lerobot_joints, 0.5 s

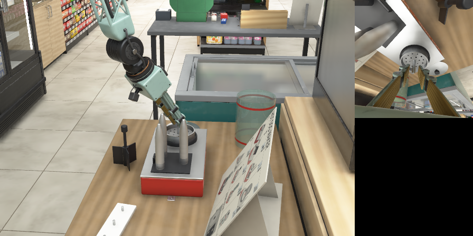R joints 53 40 123 -8 -17 5, 534 -651 146, 37 -42 -83, 76 65 1, 32. Torso joints 151. Camera -834 -767 774, 91 8 -41, 8 -100 -1
{"j1.pos": 53.2, "j2.pos": 40.4, "j3.pos": 122.8, "j4.pos": -7.7, "j5.pos": -17.2, "j6.pos": 4.7, "grip.pos": 18, "t1.pos": 151.0}

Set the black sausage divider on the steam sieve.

{"j1.pos": 56.5, "j2.pos": 32.9, "j3.pos": 132.6, "j4.pos": -34.1, "j5.pos": -23.2, "j6.pos": 14.5, "grip.pos": 28, "t1.pos": 151.0}
